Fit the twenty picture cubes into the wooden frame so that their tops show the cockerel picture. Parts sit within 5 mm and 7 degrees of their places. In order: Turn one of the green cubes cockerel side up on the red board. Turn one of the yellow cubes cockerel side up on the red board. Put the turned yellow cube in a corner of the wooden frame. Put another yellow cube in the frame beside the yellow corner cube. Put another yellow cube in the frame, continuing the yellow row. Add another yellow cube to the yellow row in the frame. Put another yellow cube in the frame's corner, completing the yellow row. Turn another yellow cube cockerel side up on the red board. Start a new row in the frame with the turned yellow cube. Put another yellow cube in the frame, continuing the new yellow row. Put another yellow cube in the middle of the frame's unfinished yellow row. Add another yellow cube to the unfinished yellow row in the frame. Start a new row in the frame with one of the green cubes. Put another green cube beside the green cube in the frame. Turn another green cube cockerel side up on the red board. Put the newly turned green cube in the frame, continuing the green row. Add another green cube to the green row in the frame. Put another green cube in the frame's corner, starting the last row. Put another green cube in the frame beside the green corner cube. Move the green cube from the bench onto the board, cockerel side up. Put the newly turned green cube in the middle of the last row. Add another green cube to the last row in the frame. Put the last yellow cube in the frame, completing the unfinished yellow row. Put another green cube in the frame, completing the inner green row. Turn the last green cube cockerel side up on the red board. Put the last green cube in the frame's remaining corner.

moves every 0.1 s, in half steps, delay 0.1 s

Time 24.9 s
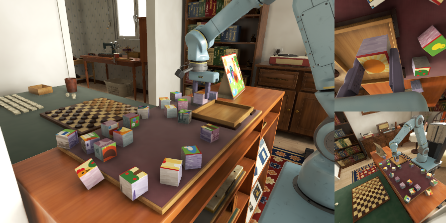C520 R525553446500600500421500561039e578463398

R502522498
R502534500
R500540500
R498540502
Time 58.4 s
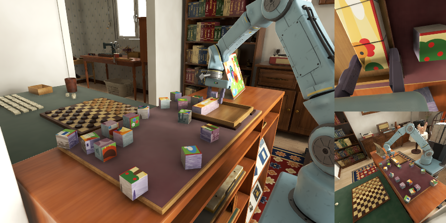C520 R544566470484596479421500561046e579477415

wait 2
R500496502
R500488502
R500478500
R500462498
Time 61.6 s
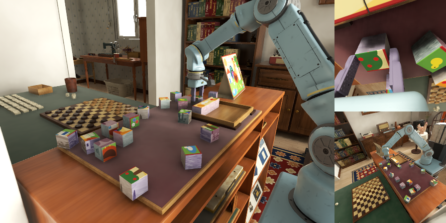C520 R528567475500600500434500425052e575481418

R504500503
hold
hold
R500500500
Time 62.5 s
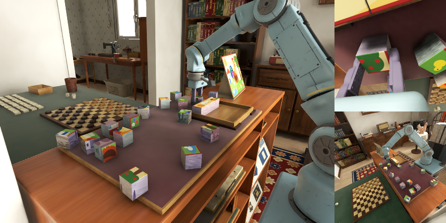C520 R528568476500600500434500425039e575481419

R500458500
R502446500500504500500
R510446499498522500500
R522454501498544500500
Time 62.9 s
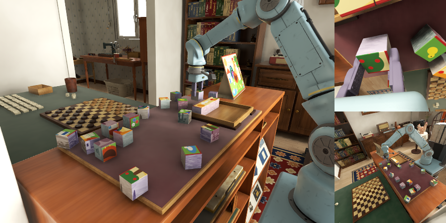C520 R528561476500600500434500425039e576478416

R534468503500566500500e513484482
R542478504500582500500
R548486505498592500500
R546490503498592500500
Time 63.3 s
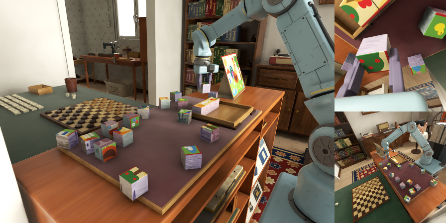C520 R536552476500600500407500464039e578474411

R546496503500592498500
R546498503500592498500
R538504504498576500500
R532510503498558500500
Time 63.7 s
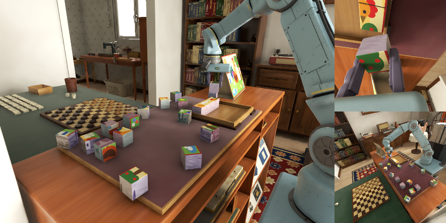C520 R546551477500600500406500534039e578471407

R520514501500538500500
R508512501500518500500
hold
hold
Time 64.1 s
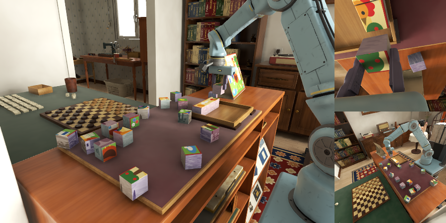C520 R551553477500600500421500561039e578471407

R498500498500500500500
hold
R500500500
hold
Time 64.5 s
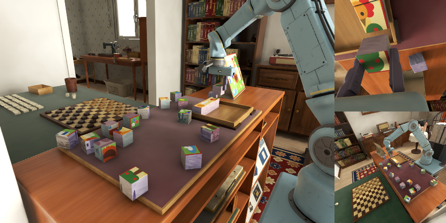C520 R550553477500600500421500561039e578471407

hold
R500504500
R500508500
R500516500
R500524500
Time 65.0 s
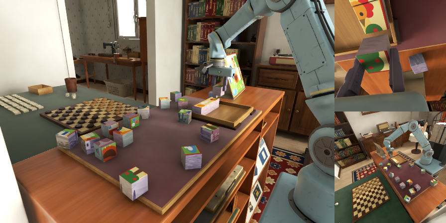C520 R551555477500600500421500561039e578472407

R500526500
R498524498
R498526498
R498528500
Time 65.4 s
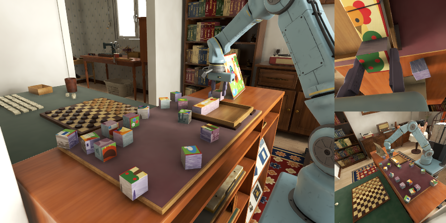C520 R550560477500600500421500561039e577473409

R498526502
R497522504e502508512
R497516504e504506511
R500508502500500500510
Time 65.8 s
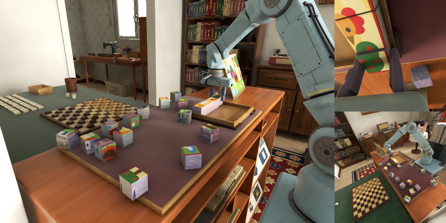C520 R550566478500600500421500561039e577475411

R500502502502500500507
hold
R500500500
hold
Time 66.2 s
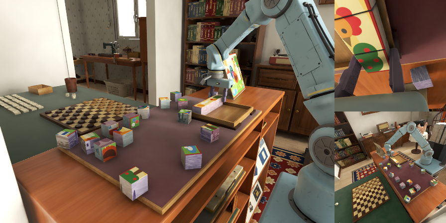C520 R550566478500600500421500561046e577475412

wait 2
R498496500
R498490502
R500480500
R502464500
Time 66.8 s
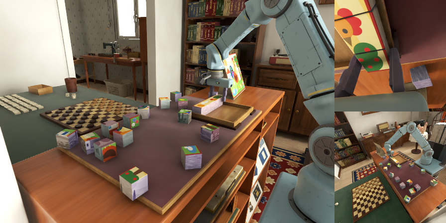C520 R549565478500600500421500561046e577475412

R496450497500498500500
R477450480500488498500
R454456459503478496500
R432468437505468497500
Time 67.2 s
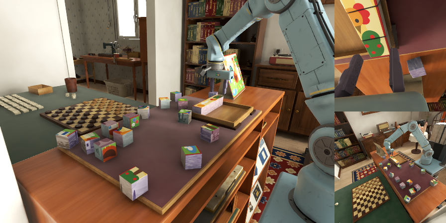C520 R548556476500600500419500558046e577472407

R418478425507460497503
R407482417509454497503
R405484415509454497500
R409486418507456497500
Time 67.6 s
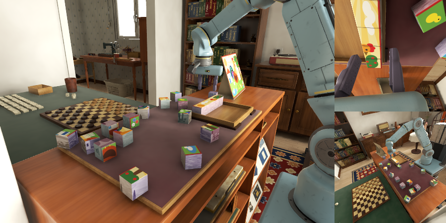C520 R530550461502600506405500532049e573467396

R407486417506456499500
R407486417508454501500
R409490418508456501500e481496477
R407496417508456501500
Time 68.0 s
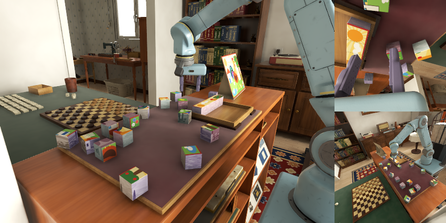C520 R510547443500599512400500499049e568464388

R409502420508456501500
R407506417508456503500
R407508417508456503503
R405508415508454503500
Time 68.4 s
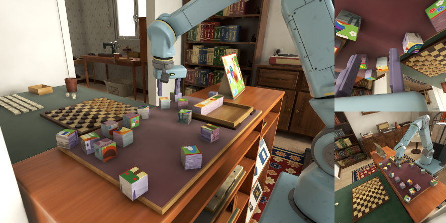C520 R489547424494598517406500466049e561465384

R405510415505454505500
R407510419505456505500
R413512422505458505500
R427516433505466507500e458524500
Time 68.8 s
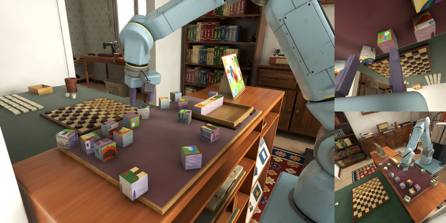C520 R471549408486597518421500439052e551469382

R447520452503474505500
R468518473502484502500
R486514488500494502500
R496508497
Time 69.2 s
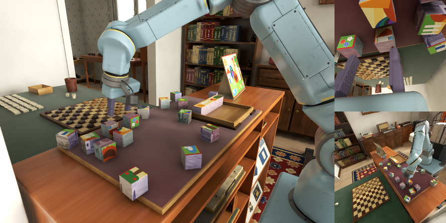C520 R456553394479596517438501421052e543473382

hold
hold
hold
hold
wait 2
